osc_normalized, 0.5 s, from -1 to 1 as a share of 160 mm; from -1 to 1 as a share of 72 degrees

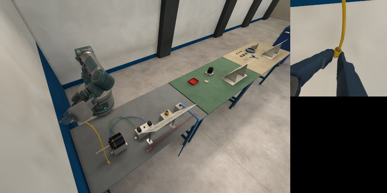R 666 -196 697, 8 -84 -54, 94 -11 31, 15. Base. Camera 1124 -64 1196, -59 36 -72, 51 86 2

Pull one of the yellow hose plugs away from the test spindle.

[0.001, -0.005, 0.002, 0.000, 0.000, 0.000, 1.00, 0.000, 0.000, 0.000]
